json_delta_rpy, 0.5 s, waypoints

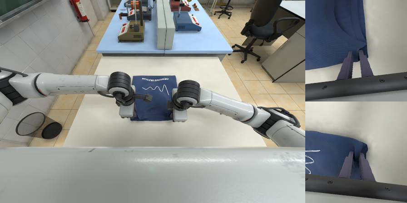R 372 -104 828, 21 -1 -98, -98 0 -21, 18. L 374 98 831, 12 0 -99, -99 1 -12, 18. Base. Head 0 58. Camera 139 0 1320, 53 0 -85, 0 -100 0

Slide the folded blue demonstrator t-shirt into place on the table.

{"right": {"position": {"x": 7.3, "y": -0.7, "z": 2.1}, "rotation": {"roll": 0.0, "pitch": -3.5, "yaw": 0.0}, "grip": 0.06}, "left": {"position": {"x": 6.6, "y": 0.7, "z": 1.7}, "rotation": {"roll": 0.0, "pitch": -7.5, "yaw": -0.1}, "grip": 0.06}, "base": {"forward": 0.0, "left": 0.1, "turn_left": 0.0}}
